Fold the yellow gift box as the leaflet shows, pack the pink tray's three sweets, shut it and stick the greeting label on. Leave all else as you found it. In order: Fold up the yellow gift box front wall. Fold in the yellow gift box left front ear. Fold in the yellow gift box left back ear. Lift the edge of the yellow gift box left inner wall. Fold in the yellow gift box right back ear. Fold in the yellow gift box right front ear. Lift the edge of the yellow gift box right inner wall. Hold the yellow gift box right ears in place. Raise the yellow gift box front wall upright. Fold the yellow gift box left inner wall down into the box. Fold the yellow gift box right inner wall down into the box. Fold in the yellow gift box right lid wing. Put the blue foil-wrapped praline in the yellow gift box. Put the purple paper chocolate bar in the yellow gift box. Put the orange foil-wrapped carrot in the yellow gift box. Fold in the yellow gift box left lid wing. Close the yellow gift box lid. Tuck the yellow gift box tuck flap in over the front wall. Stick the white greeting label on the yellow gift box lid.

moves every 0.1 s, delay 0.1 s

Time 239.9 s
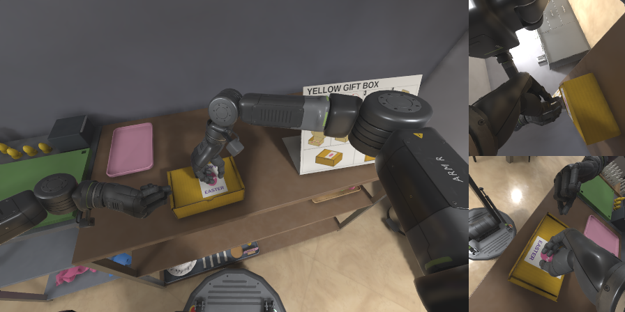C550 R487622322527596500408526470014t515534624i521561626m504563626r487561622l473563609e569561312 L456618309566537565428507569000t509456623i521453625m506456574r490459565l478461559e366576235 E500549

R503513492m500498499 Lt502500500i500497501
R501515496
R501510499
Lt502499500
Rm500503501 Li500499500
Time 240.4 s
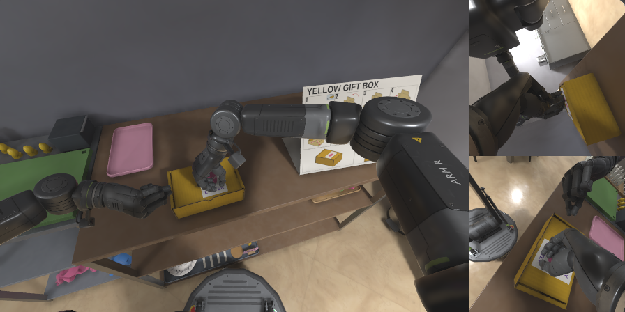C550 R487627319527596500408526470010t515534624i521559625m504558624r488561621l473563609e570564311 L456618309566537565428507569000t510457623i521452625m506456574r490459565l478461559e366576235 E500549

R503503500
Ri500503500
Rm499504502 Li500497501
Ri500503501
hold
Rm500505502
Ri500503501m500505503
hold
R503500502t500496500i500508501m500510503r500504500l500504500 L501498500t502500501i501498501
R507486508t500490500i500515500m500516502r500510500l500509500e503489500 L499491498t502508502i501492503e498493497
R512472517t500485500i499522500m500524501r500511500l500511500e506482500 L497483496t502521502i500479503r500500501e496485494
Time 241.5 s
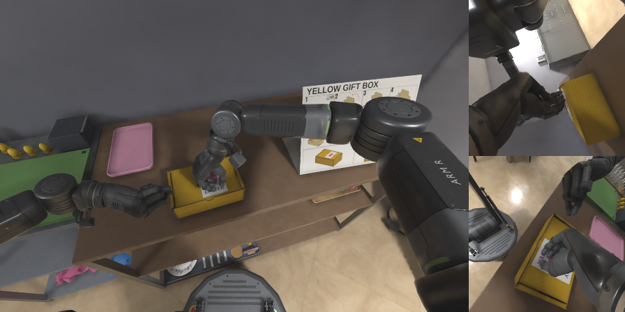C550 R488626319527596500408526470013t515533624i521561625m504560625r488561621l473564609e571564311 L456618309566537565428507569000t510457623i521451625m506456574r490459565l478461559e366576235 E500549

R519466528t500484500i500517499m500519499r500512501l500513500 L496479494t502528500i498473501m500500501e495478493
R524471534i500507500m500507499r500511500l500511500 L496478493i497477499e496476495
R525475537i501499500m500499499 L497479493t501512499i497483498e496475495
R525477537m500496500 L498481494t501504500i497494498e498486493
R525476538 L499487496t502501500e500496494
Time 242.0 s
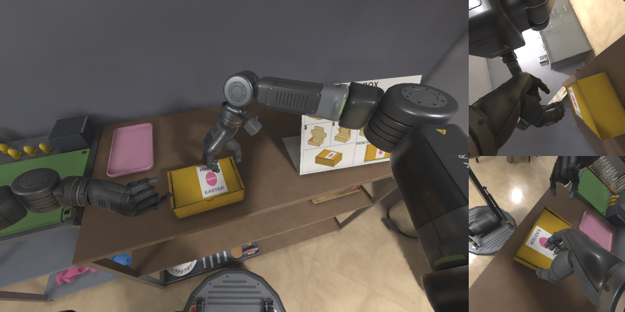C550 R496614332527596499408526470052t515515624i521581625m504582625r488579621l473581610e575557311 L453609306566537565428507569030t512484624i518422627m506456574r490460566l478461559e364566232 E500549

R526476539 Le500501495
R526475539
R525476537 L501499500i499500499
R517484525 Lt501500501
Li499500500
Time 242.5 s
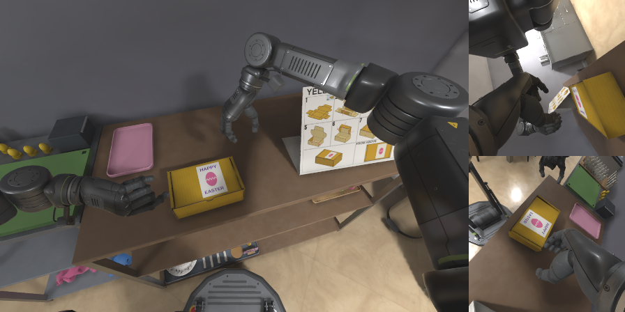C550 R509602352527596499408526470051t515514624i521579625m504579625r488580621l473582610e573552311 L453606305566537565428507569032t514485624i516421626m506456574r490460566l478461559e364565231 E500549

R502499500 Lt501500500
hold
R501499499
hold
hold
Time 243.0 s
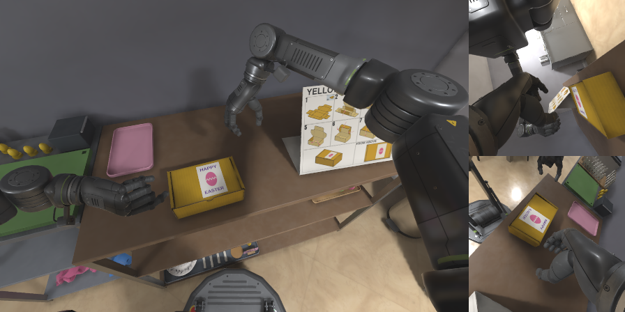C550 R510600354527596499408526470051t515514624i521579625m504579625r488580621l473582610e573552311 L453606305566537565428507569032t515485624i515421626m506456574r490460566l478461559e364565231 E500549

hold
hold
hold
hold
hold
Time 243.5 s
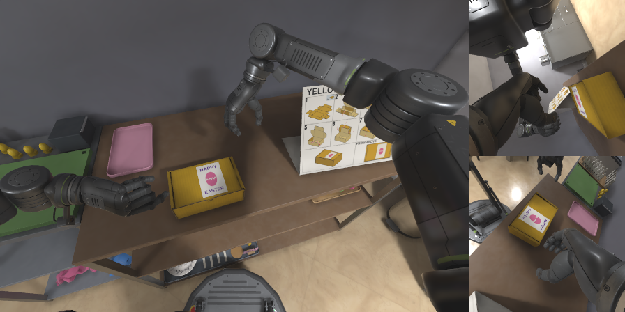C550 R510600354528596499408526470051t515514624i521579625m504579625r488580621l473582610e572552311 L453606305566537565428507569032t515485624i515421626m506456574r490460566l478461559e364565231 E500549

hold
